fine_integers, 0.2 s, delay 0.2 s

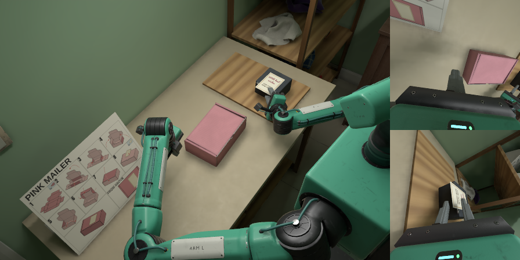R 563 -329 94, 74 -62 -27, 2 -38 93, 30. L 611 171 162, 4 -25 -97, 18 -95 26, 0. Base. Camera 11 596 1253, 45 -40 -80, -72 -69 -6
56255,-32861,9364,18352,5582,7955,3000,61123,17117,16160,28711,2681,203,0,0,0,0

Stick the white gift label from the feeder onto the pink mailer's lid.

56418,-32994,9373,18369,5601,7973,0,61092,17130,16183,28705,2681,202,0,4,-5,-2
